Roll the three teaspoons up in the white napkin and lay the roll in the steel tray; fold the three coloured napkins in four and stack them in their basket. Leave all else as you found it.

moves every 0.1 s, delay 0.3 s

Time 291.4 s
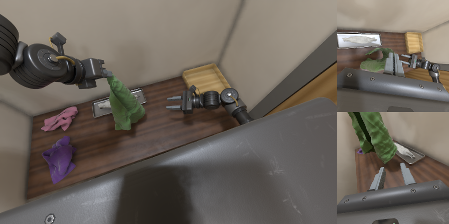C562 R501669349405529509510500600040e590639287 L452603339532577555593464497002e373531283

L502498495489502489500
L502499494489502489500e491506491
L502498494489503489500
L502498494489503489500
L502498494489503489500
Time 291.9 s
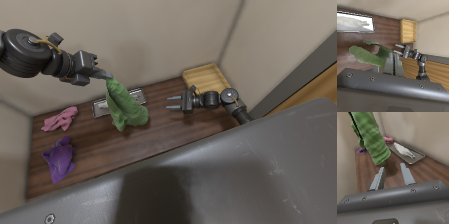C562 R501669349405529509510500600040e590639287 L453602336549578538584446502002e367535277

L502498494489502489500
L501497495489502488500
L501497495489502489500
L502497495489503489500
L502497494488503489500
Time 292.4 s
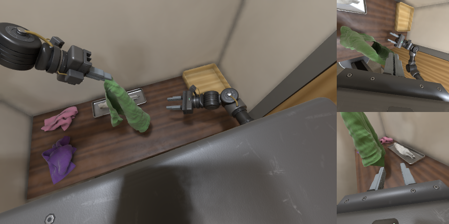C562 R501669349405529509510500600040e590639287 L454601333565573521572432511002e364540275

L502497494489503489500
L501497495491502491500
L501497497494501493500
hold
L500499499499500499500
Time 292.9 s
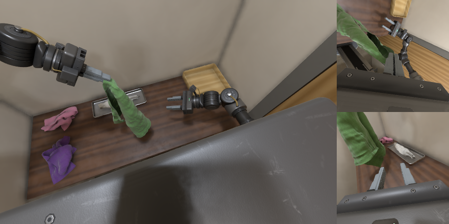C562 R501669349405529509510500600040e590639287 L455599330578562504560423521002e363545274

hold
L500500500
hold
hold
hold
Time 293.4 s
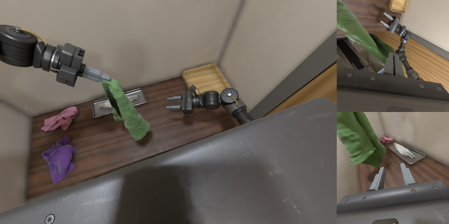C562 R501669349405529509510500600040e590639287 L455599330580560502558422524002e363547274

hold
hold
hold
hold
hold
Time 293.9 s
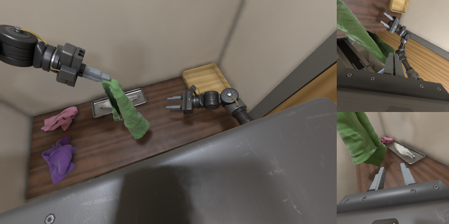C562 R501669349405529509510500600040e590639287 L455599330580560502558422524002e363547274

hold
hold
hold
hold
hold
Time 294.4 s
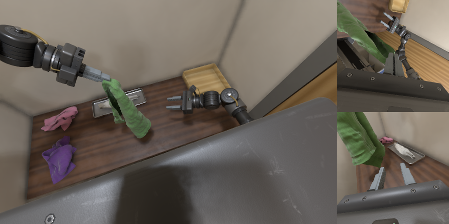C562 R501669349405529509510500600040e590639287 L455599330580560502558422524002e363547274

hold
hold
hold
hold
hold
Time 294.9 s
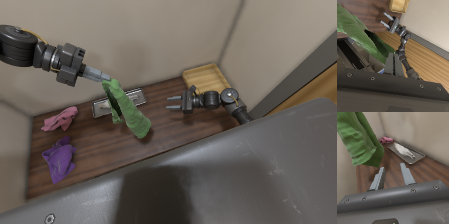C562 R501669349405529509510500600040e590639287 L455599330580560502558422524002e363547274

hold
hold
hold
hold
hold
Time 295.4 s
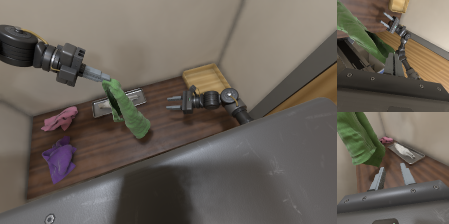C562 R501669349405529509510500600040e590639287 L455599330580560502558422524002e363547274

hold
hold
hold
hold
R499500498500497500500 L502500499500503500500
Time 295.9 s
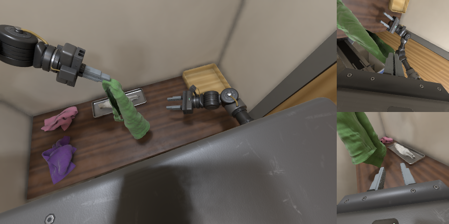C562 R501669349405529509510500600040e590639287 L455599330580560502558422524002e363547274

R498499496500495500500 L503500497500507500500
R497499495501492499500 L505500496500511500500
R496499493501490499500 L507500496499513500500
R495499492500489499500 L507500496499515500500
R495499491500489500500e503489524 L507500495500515500500
R495498492500488500500e506486527 L507500494500515500500
R496498492500488499500e506485527 L507500494500515500500
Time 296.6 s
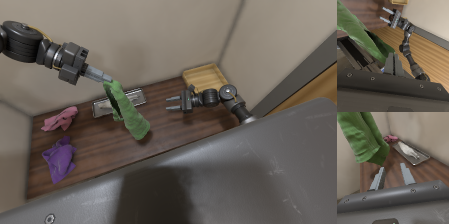C562 R500669346405530498498499600040e590637294 L457599328579560489561422515002e368544281

R496498491500488499500e503486526 L506500495500516500500
R496499491500489499500e501486525 L506499496500515500500
R496499492500489499500e499485525 L506500495500515500500
R495499492500489500500e497485526 L506500494500515500500
R496499492500489500500e495485525 L505500494500515500500
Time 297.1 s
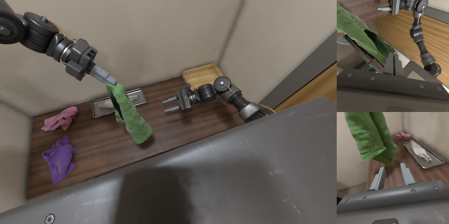C562 R497668342407531479477499597040e592630307 L460599326574560468562422497002e379538290

R496499492500489499500e493485525 L505500495500515500500
R496498492501488499500e491484524 L505500496500516500500
R496498492501488499500e490484524 L505500495500516500500
R496499492500489499500e488484523 L505500495500515500500
R496499492500489499500e486484522 L505499495500515500500
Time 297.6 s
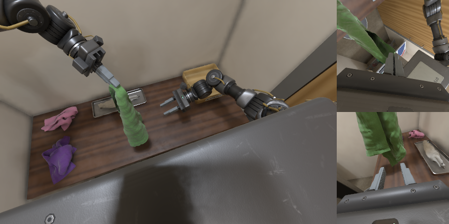C562 R495668338414532461459500591040e589622320 L463599323563559450559422481002e393531299

R496498491500489500500e485483523 L505500495500515500500
R496498491500488500500e483483521 L505500496501515500500
R497499492501489499500e482484520 L505500496500515500500
R496499492501489499500e479484520 L504500496500516500500
R497499492500489499500e478483518 L504500496500516500500
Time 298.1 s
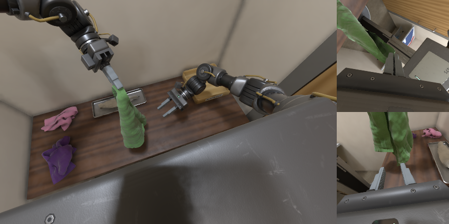C562 R493667334423533445442499581040e582614331 L466599321547559435552421466002e411524304

R497499492500489499500e476483519 L504500496500515500500
R497499494500491499500 L503500497500512500500
R498499496500493500500 L502500497500509500500
R499499497500496500500
R499499499
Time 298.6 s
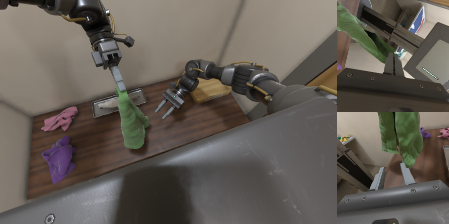C562 R491667330436534431427500568040e571606340 L468599319528559425541421454002e430519307

hold
hold
hold
hold
hold
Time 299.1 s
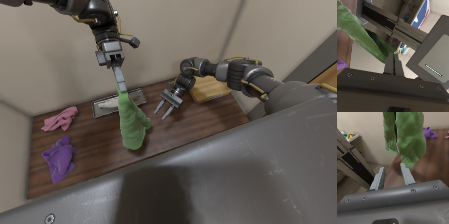C562 R491667329439534428424500565040e569605341 L468599319524559423538421451002e433519307

hold
hold
hold
hold
hold
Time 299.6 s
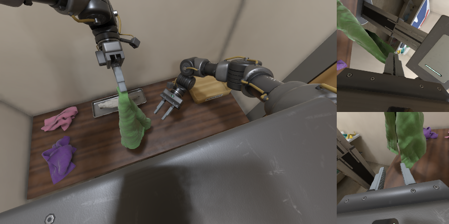C562 R491667329439534428424500565040e569605341 L468599319524559423538421451002e433519307

hold
hold
hold
hold
hold
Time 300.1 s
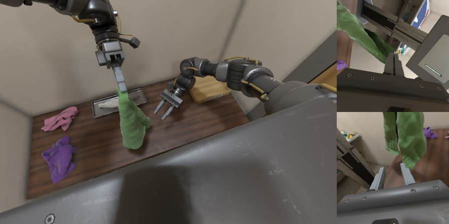C562 R491667329439534428424500565040e569605341 L468599319524559423538421451002e433519307

hold
hold
hold
hold
R501500495500502500494
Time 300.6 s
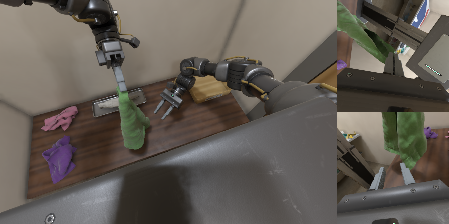C562 R491667329439534428424500565040e569605341 L468599319524559423538421451002e433519307

R501501490499505501500
R500501485499510501500
R499501482499513502500
R496501483498515502500
R492501485498515502500
R486502487499511502500
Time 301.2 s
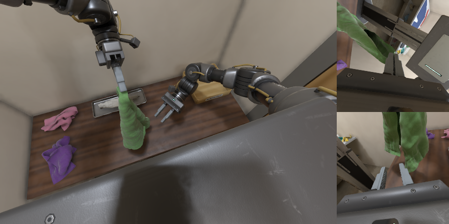C563 R491667323431533436432500573034e582613333 L468599319524559423538421451002e433519307

R482504489500507501500
R479505492
R479505496500502500500
R484503501
R490502504500500500500
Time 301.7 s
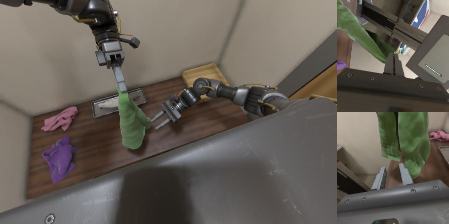C562 R484669317420530448445500584034e588621322 L468599319524559423538421451002e433519307

R495500504500499500500
R498500502
hold
hold
hold
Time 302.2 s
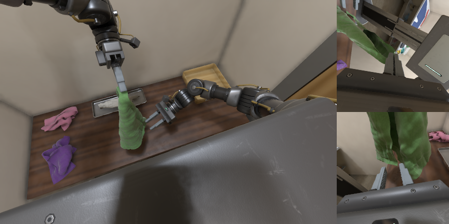C562 R479669318420530448445500584034e582622323 L468599319524559423538421451002e433519307

hold
hold
hold
hold
hold
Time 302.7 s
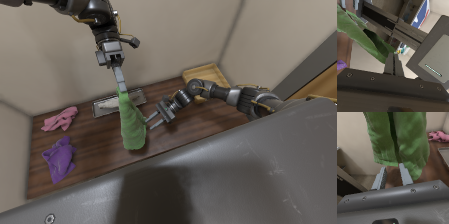C562 R479669318420530448445500584034e582622323 L468599319524559423538421451002e433519307

hold
hold
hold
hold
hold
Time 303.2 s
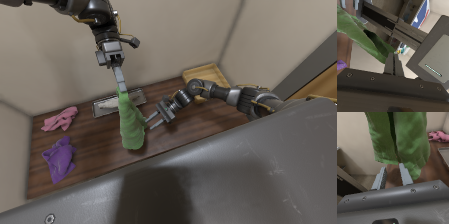C562 R479669318420530448445500584034e582622323 L468599319524559423538421451002e433519307

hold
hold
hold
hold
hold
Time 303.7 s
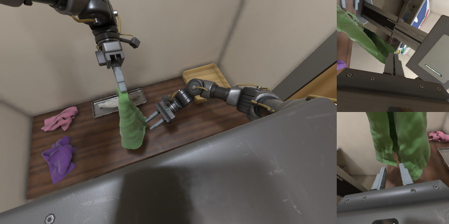C562 R479669318420530448445500584034e582622323 L468599319524559423538421451002e433519307

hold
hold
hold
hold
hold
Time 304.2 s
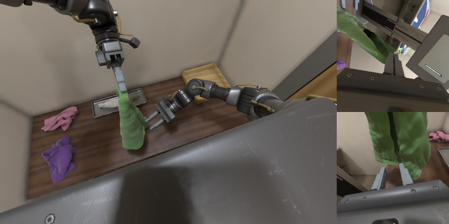C562 R479669318420530448445500584034e582622323 L468599319524559423538421451002e433519307

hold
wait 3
R497500498500498500500
R493500496500496500500
R489499494500494500500 L500500500
R488500493499491500500
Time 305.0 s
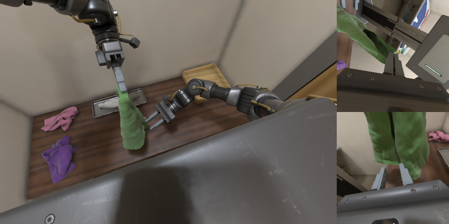C562 R479669318420530448445500584034e582622323 L468599319524559423538421451002e433519307

R488499492499489500500
R490500492500488500500
R492500492500487500500
R494500493500487500500
R497500495500490500500
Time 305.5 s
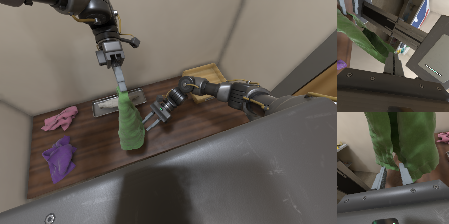C562 R474669315429529436434500575034e569619329 L468599319524559423538421451002e433519307

R499501496501493500500
R500501498501496500500
R500500499
hold
hold
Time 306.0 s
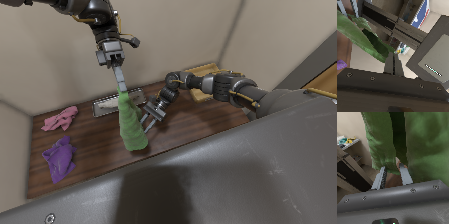C562 R472670312441529425422500562034e557613334 L468599319524559423538421451002e433519307

hold
hold
hold
hold
hold
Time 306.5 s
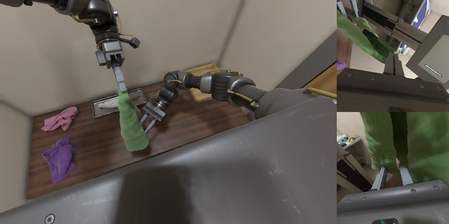C562 R471670312441529425421500562034e556613335 L468599319524559423538421451002e433519307

hold
hold
R501500500
R504500501500502500500
R508499503500505500500
